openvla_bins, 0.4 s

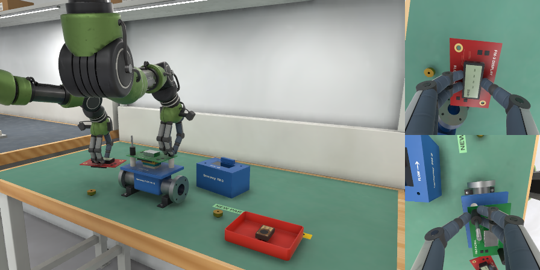R -95 45 973, -2 98 18, -53 14 -84, 12, tips 0 -11 146, 12 17 146, -12 18 147. L -360 82 1113, 0 98 21, 23 -21 95, 29, tips 0 23 145, 12 -23 146, -12 -23 146. Base. Camera 404, 0 -98 -21

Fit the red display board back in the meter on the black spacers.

129 89 120 128 128 128 135 128 103 128 128 150 128 128 149 128 148 68 103 127 138 130 29 128 128 128 128 128 128 128 128 128 128 128 128
